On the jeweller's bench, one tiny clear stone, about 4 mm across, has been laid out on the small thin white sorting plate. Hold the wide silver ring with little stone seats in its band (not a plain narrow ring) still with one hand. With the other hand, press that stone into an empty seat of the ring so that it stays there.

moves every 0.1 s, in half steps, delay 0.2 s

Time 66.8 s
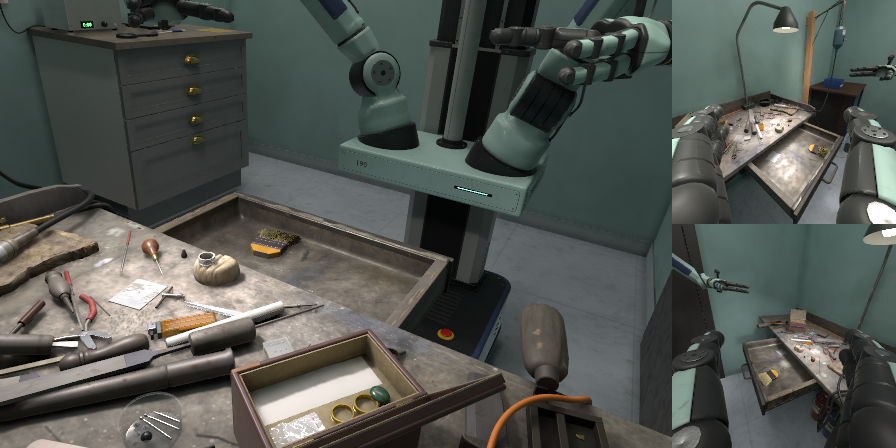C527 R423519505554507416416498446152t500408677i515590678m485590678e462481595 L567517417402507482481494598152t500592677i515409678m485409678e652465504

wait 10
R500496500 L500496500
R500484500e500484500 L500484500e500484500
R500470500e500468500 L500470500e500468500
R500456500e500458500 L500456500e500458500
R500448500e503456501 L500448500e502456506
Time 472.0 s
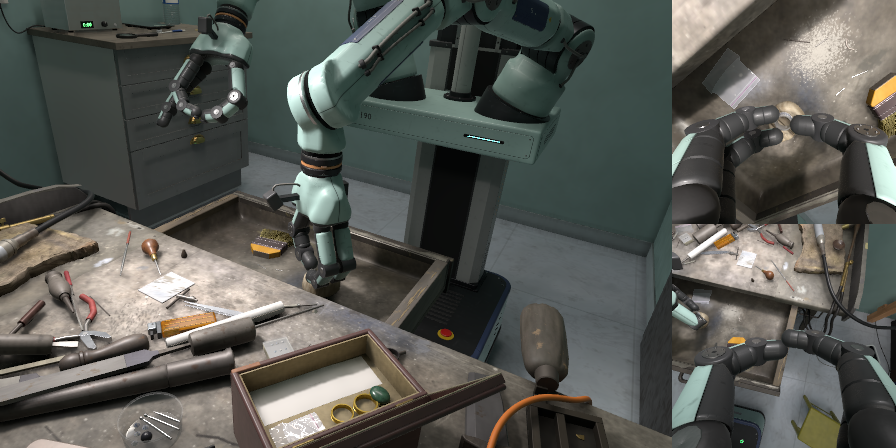C527 R443559459481582446406501534033t500493658i515506659m485590678e490441551 L498606411500600500449500586009t500519659i515486661m485488660e554501470

L501502502t500497499i500504498m500502499
L501502502498500501500t500499500i500501500m500501500
Lt500501500i500499500m500499500
hold
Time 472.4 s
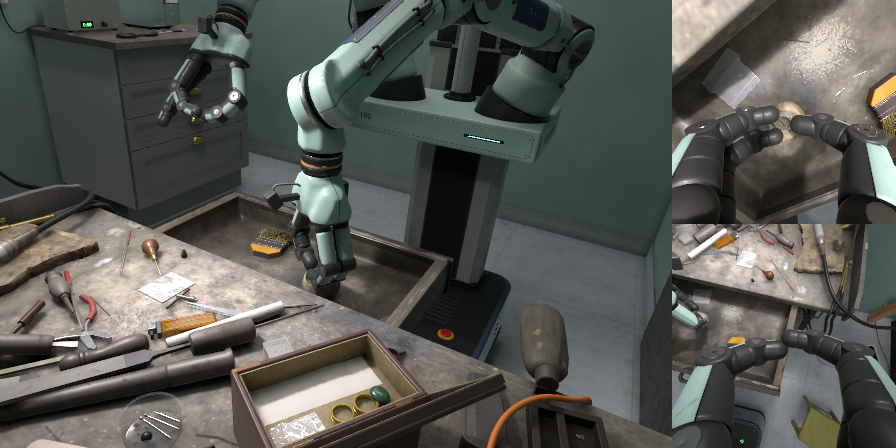C527 R443559459481582446406501534033t500493658i515506659m485590678e490441551 L498606411500600500449500586010t500519659i515485661m485488660e554501470

Lt500501500i500499500m500498500
Lt500502500i500498500m500498500
L502496499t500506500i500494500m500494500
L502494499t500508499i500491499m500489499
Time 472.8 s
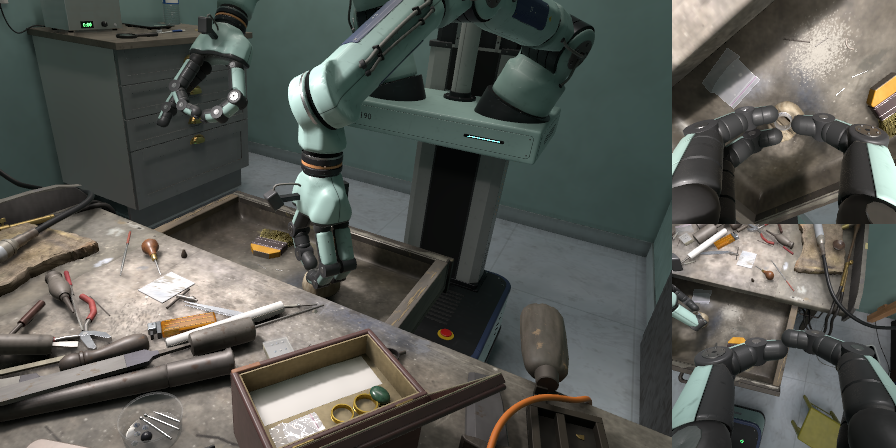C527 R443559459481582446406501534033t500493658i515506659m485590678e490441551 L498606411500600500449500586012t500521659i515484661m485487660e554500470

L500494500t500509499i500489499m500487499
Lt500509501i500489500m500487500
Lt500508501i500491500m500490500
Lt500504500
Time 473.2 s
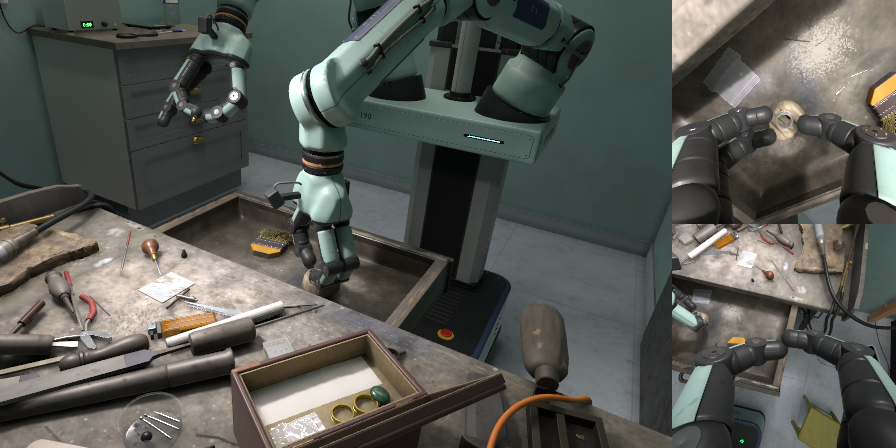C527 R443559459481582446406501534033t500493658i515506659m485590678e490441551 L498605412500600500449500586032t500529659i515475660m485475660e554500471

Lt500501499m500497500
L501494502496500501500t500499499
L503484503492496507500
L505476507488494513500
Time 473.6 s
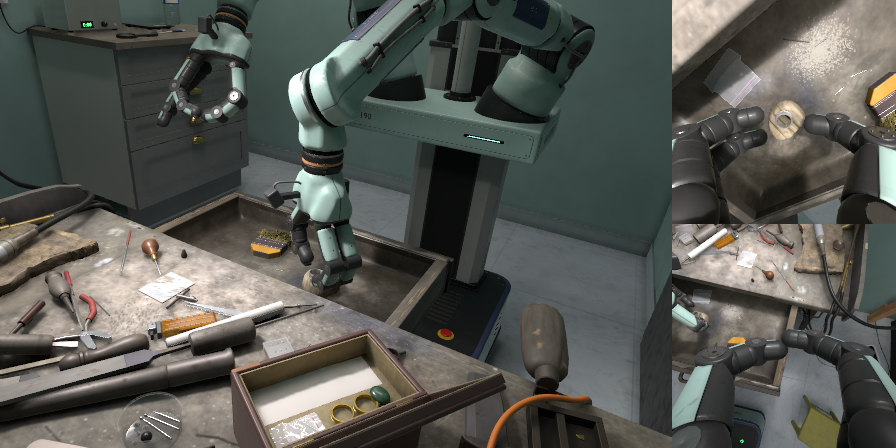C527 R443559459481582446406501534033t500493658i515506659m485590678e490441551 L498605412499600499449501586044t500535659i515467660m485468660e554499471

L509474512483492517500
L512478515481490518500
L516484520479488518500
L518492521478488521500
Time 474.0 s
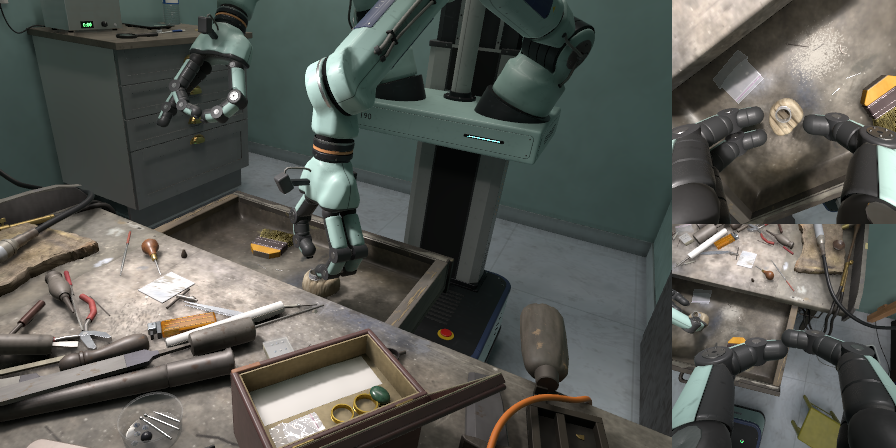C527 R443559459481582446406501534033t500493658i515506659m485590678e490441551 L499601413490599489445504583044t500534658i515467660m485468660e558482476

L518496521478488521500
L517496517480488520500
L512496515484492514500
L510498509488496509500
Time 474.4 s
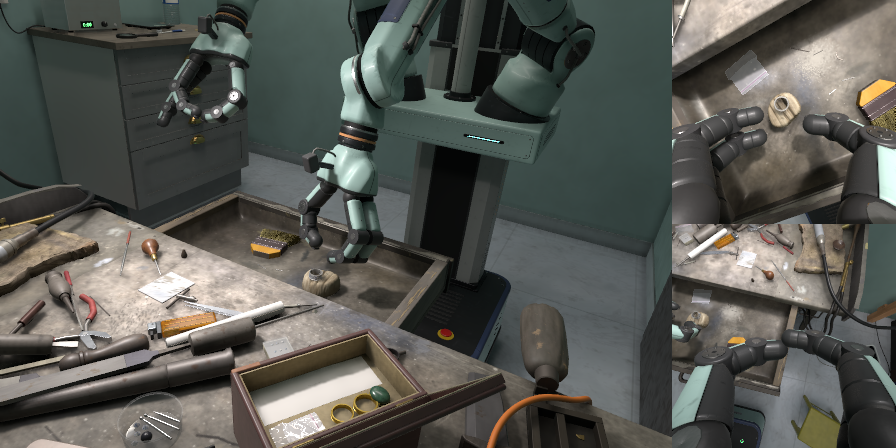C527 R443559459481582446406501534033t500493658i515506659m485590678e490441551 L502599417476593471435507576044t500534658i515467660m485468660e560470483

L503500503495498504500
hold
hold
hold
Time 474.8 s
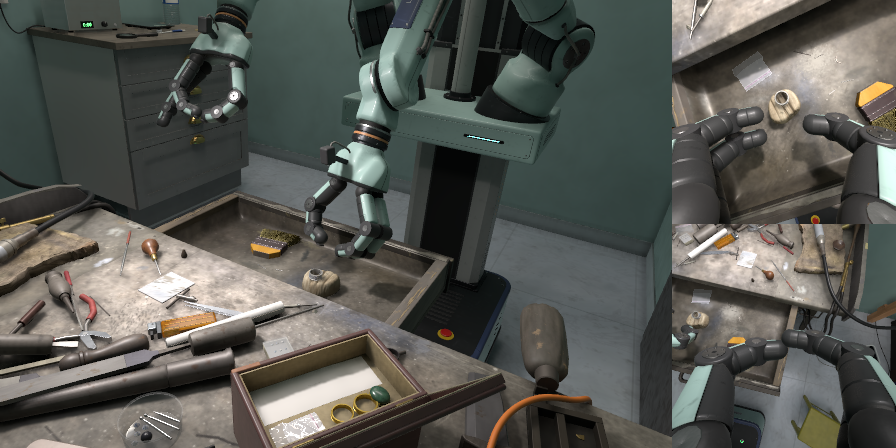C527 R443559459481582446406501534033t500493658i515506659m485590678e490441551 L503598418473590466433508574044t500534658i515467660m485468660e560468485

hold
Lt500505505i500495505m500495505
Lt500518515i500480515m500480515
Lt500538520i500459519m500459519
Lt500545513i500456513m500456513
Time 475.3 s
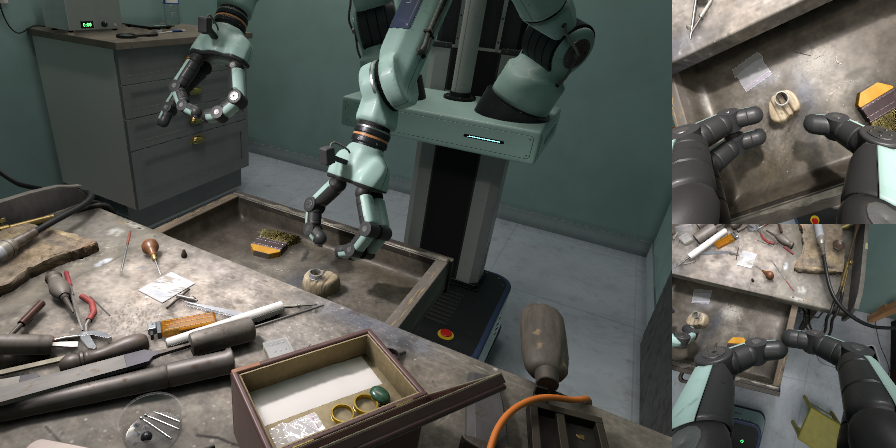C527 R443559459481582446406501534033t500493658i515506659m485590678e490441551 L503599418473590466434508574069t500546669i515454671m485454671e560468485

Lt500539503i500465503m500464503
hold
Li500492499m500492499
hold
